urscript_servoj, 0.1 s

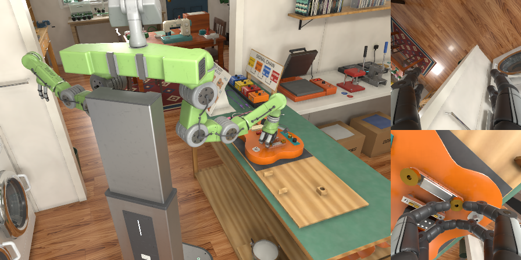R joints 39 -13 73 45 135 138 -75, 424 -432 81, 3 13 -99, -97 26 0, 19, tips 19 -16 130, 18 19 130, -18 6 130, -18 -6 130. L joints 77 38 42 44 161 126 61, 332 791 305, 49 23 -84, -87 19 -45, 126, tips 18 74 147, 18 -74 147, -18 -74 147, -18 74 147. Torso joints 797. Base. Camera -885 -552 966, 79 31 -52, 33 -94 -5
servoj([0.6780, -0.2289, 1.2736, 0.7863, 2.3552, 2.4139, -1.3012]) # right
rq_move(217) # right
set_thumb([0.019, -0.016, 0.130]) # right
set_index([0.018, 0.019, 0.130]) # right
set_middle([-0.018, 0.006, 0.130]) # right
set_ring([-0.018, -0.006, 0.130]) # right
servoj([1.3370, 0.6658, 0.7270, 0.7706, 2.8155, 2.1912, 1.0732]) # left
rq_move(0) # left
set_thumb([0.018, 0.074, 0.147]) # left
set_index([0.018, -0.074, 0.147]) # left
set_middle([-0.018, -0.074, 0.147]) # left
set_ring([-0.018, 0.074, 0.147]) # left
set_torso([0.797])
set_base([0.000, 0.000, 0.0000])

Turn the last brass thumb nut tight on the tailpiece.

servoj([0.6774, -0.2280, 1.2649, 0.7981, 2.3563, 2.4132, -1.2647]) # right
rq_move(247) # right
set_thumb([0.019, -0.003, 0.122]) # right
set_index([0.018, -0.001, 0.119]) # right
set_middle([-0.018, -0.010, 0.117]) # right
set_ring([-0.018, 0.010, 0.117]) # right
set_base([0.000, 0.000, -0.0003])
